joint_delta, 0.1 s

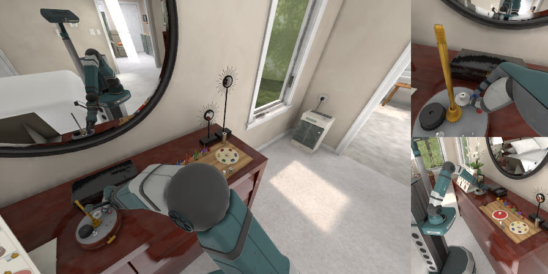R joints -61 32 103 -3 48, 345 590 71, -23 50 -84, 91 42 0, 1, tips 16 34 125, 16 56 126, 7 45 63. Torso joints 489. Base. Camera 27 174 675, 80 0 -60, 0 -100 0

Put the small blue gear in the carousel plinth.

R500505501494500499t502512496i501488496m500500500 B500500500
